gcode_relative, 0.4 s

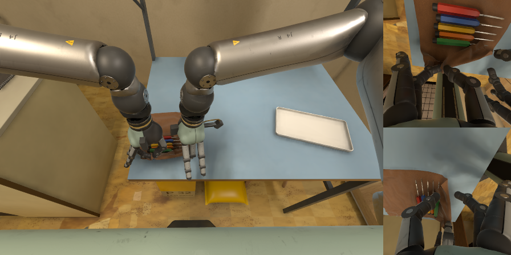R 401 14 61, -4 13 -99, -96 -29 1, 28, tips 0 -23 145, 23 99 132, 0 22 147, -23 101 131. L 375 117 68, -12 -7 -99, 13 -99 5, 0, tips 0 0 143, 23 -84 143, 0 -16 145, -23 -86 142. Base. Camera 127 0 573, 57 -1 -82, -1 -100 0

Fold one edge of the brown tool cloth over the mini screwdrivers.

T1 G91 G1 X-6.6 Y0.1 Z-3.6 A-2.2 B7.0 C5.7 S28.5
T2 G91 G1 X-1.5 Y-1.1 Z-9.3
